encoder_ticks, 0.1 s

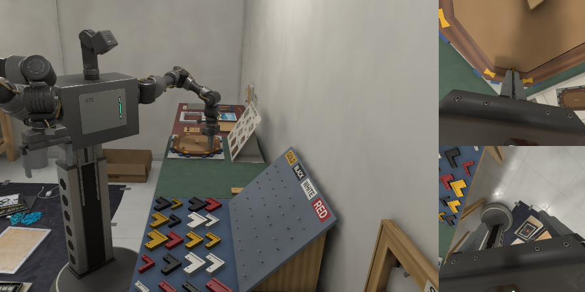R joints 146 46 -132 113 -78 34 147, 448 -372 1173, 0 0 -100, 0 -100 0, 110. L joints 83 118 -109 101 -64 -2 72, 114 701 865, 0 0 -100, 1 100 0, 3. Torso joints 759. Base. Camera 1447 -756 1643, -61 70 -37, 74 67 5
3708,2568,547,3337,1157,2434,3720,110,2990,3387,809,3199,1317,2030,2865,3,759,0,0,2048

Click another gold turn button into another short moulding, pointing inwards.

3707,2571,544,3333,1156,2433,3714,110,2988,3383,812,3204,1312,2025,2875,0,759,0,0,2048
